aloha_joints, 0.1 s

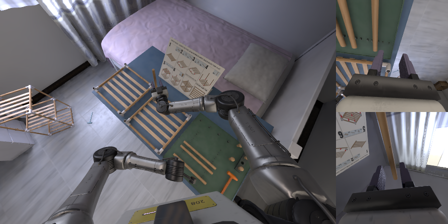R joints 64 16 -106 82 -34 -71 -63, 638 -13 197, 99 12 0, -12 99 0, 36. L joints 34 12 -98 125 34 -106 -32, 156 -29 97, 0 0 -100, -62 78 0, 40. Torso joints 440. Base. Camera 215 -10 783, 36 -6 -93, -17 -98 0
[0.595, 0.202, -1.706, 2.187, 0.591, -1.847, -0.564, 0.43, 1.110, 0.273, -1.856, 1.430, -0.591, -1.235, -1.104, 0.39, 0.440, 0.000, 0.000, 0.000]

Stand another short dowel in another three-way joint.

[0.613, 0.015, -1.809, 2.067, 0.613, -1.833, -0.431, 0.43, 1.109, 0.274, -1.857, 1.431, -0.592, -1.234, -1.103, 0.39, 0.441, 0.000, 0.000, 0.000]
